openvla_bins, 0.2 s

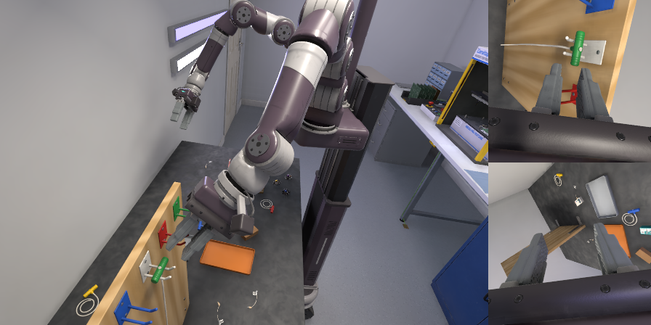R -250 -155 1012, -31 92 -22, 28 31 91, 60. L -110 145 454, -67 72 16, -73 -62 -27, 22. Base. Camera 860, 8 -82 -57

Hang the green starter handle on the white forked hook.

128 128 128 128 128 128 162 146 118 121 128 128 128 163 128 128 128
